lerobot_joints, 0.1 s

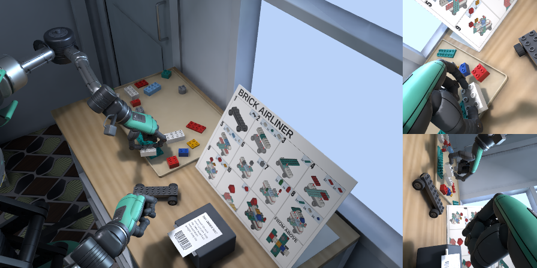R joints 50 60 -34 116 104 -44 -74, 534 -113 963, 61 35 -71, -14 93 34, 0, tips 21 44 80, 17 48 125, 6 44 75, -10 40 66, -22 39 60. L joints 100 61 -90 126 54 -79 74, 504 174 897, -1 0 -100, -99 -10 1, 20, tips 17 -23 107, 17 -71 108, 6 -45 63, -10 -43 56, -22 -41 51. Torso joints 187. Base. Camera 622 -628 1717, 4 72 -69, 100 -6 0
{"right_j1.pos": 49.6, "right_j2.pos": 60.2, "right_j3.pos": -34.0, "right_j4.pos": 115.9, "right_j5.pos": 103.7, "right_j6.pos": -44.4, "right_j7.pos": -74.0, "right_grip.pos": 0, "right_thumb_x.pos": 21.2, "right_thumb_y.pos": 44.1, "right_thumb_z.pos": 80.2, "right_index_x.pos": 17.1, "right_index_y.pos": 48.0, "right_index_z.pos": 124.6, "right_middle_x.pos": 6.1, "right_middle_y.pos": 43.6, "right_middle_z.pos": 74.7, "right_ring_x.pos": -9.8, "right_ring_y.pos": 40.0, "right_ring_z.pos": 66.4, "right_little_x.pos": -22.0, "right_little_y.pos": 38.6, "right_little_z.pos": 59.6, "left_j1.pos": 99.9, "left_j2.pos": 60.7, "left_j3.pos": -89.7, "left_j4.pos": 125.6, "left_j5.pos": 53.8, "left_j6.pos": -78.6, "left_j7.pos": 74.3, "left_grip.pos": 21, "left_thumb_x.pos": 16.7, "left_thumb_y.pos": -22.9, "left_thumb_z.pos": 106.8, "left_index_x.pos": 16.9, "left_index_y.pos": -71.0, "left_index_z.pos": 107.9, "left_middle_x.pos": 6.3, "left_middle_y.pos": -44.5, "left_middle_z.pos": 62.8, "left_ring_x.pos": -9.9, "left_ring_y.pos": -42.8, "left_ring_z.pos": 55.9, "left_little_x.pos": -21.7, "left_little_y.pos": -41.5, "left_little_z.pos": 50.7, "t1.pos": 187.2, "forward.pos": 0.0, "left.pos": 0.0, "turn_left.pos": 0.0}

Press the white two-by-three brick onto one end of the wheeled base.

{"right_j1.pos": 49.6, "right_j2.pos": 60.3, "right_j3.pos": -33.9, "right_j4.pos": 115.9, "right_j5.pos": 103.7, "right_j6.pos": -44.5, "right_j7.pos": -73.9, "right_grip.pos": 0, "right_thumb_x.pos": 21.0, "right_thumb_y.pos": 44.5, "right_thumb_z.pos": 79.8, "right_index_x.pos": 16.8, "right_index_y.pos": 47.7, "right_index_z.pos": 124.7, "right_middle_x.pos": 6.0, "right_middle_y.pos": 43.6, "right_middle_z.pos": 74.6, "right_ring_x.pos": -9.8, "right_ring_y.pos": 40.0, "right_ring_z.pos": 66.3, "right_little_x.pos": -21.9, "right_little_y.pos": 38.6, "right_little_z.pos": 59.6, "left_j1.pos": 98.9, "left_j2.pos": 51.7, "left_j3.pos": -88.7, "left_j4.pos": 125.2, "left_j5.pos": 52.9, "left_j6.pos": -81.6, "left_j7.pos": 78.0, "left_grip.pos": 5, "left_thumb_x.pos": 16.9, "left_thumb_y.pos": -32.6, "left_thumb_z.pos": 103.5, "left_index_x.pos": 17.8, "left_index_y.pos": -61.1, "left_index_z.pos": 104.2, "left_middle_x.pos": 6.3, "left_middle_y.pos": -44.0, "left_middle_z.pos": 63.5, "left_ring_x.pos": -10.3, "left_ring_y.pos": -42.2, "left_ring_z.pos": 56.2, "left_little_x.pos": -21.3, "left_little_y.pos": -41.5, "left_little_z.pos": 50.6, "t1.pos": 186.9, "forward.pos": -0.2, "left.pos": 0.1, "turn_left.pos": 0.0}
